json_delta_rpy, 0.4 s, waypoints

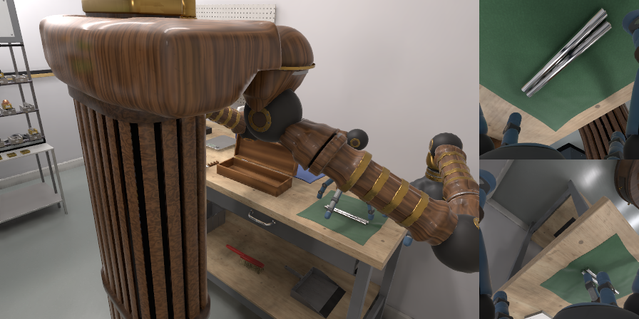R 602 -475 125, 0 0 -100, -7 100 0, 195, tips 0 -110 179, 146 0 157, 0 109 179, -146 0 157. L 646 -187 53, 0 0 -100, 7 -100 0, 195, tips 0 110 179, 146 0 157, 0 -110 179, -146 0 157. Base. Camera -436 -684 724, 64 66 -40, 73 -69 3

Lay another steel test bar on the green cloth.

{"right": {"position": {"x": -0.2, "y": 0.8, "z": 0.5}, "rotation": {"roll": -0.1, "pitch": 0.0, "yaw": 0.0}, "thumb": {"thumb_x": 0.0, "thumb_y": 0.1, "thumb_z": 0.0}, "index": {"index_x": -0.3, "index_y": 0.0, "index_z": 0.5}, "middle": {"middle_x": 0.0, "middle_y": -0.1, "middle_z": 0.0}, "ring": {"ring_x": 0.3, "ring_y": 0.0, "ring_z": 0.5}}, "left": {"position": {"x": -46.6, "y": 119.2, "z": 81.1}, "rotation": {"roll": 0.1, "pitch": 0.2, "yaw": 0.0}, "thumb": {"thumb_x": 0.0, "thumb_y": 0.9, "thumb_z": 0.2}, "index": {"index_x": 0.2, "index_y": 0.0, "index_z": 0.4}, "middle": {"middle_x": 0.0, "middle_y": 0.2, "middle_z": -0.3}, "ring": {"ring_x": -0.1, "ring_y": 0.0, "ring_z": -0.1}}}
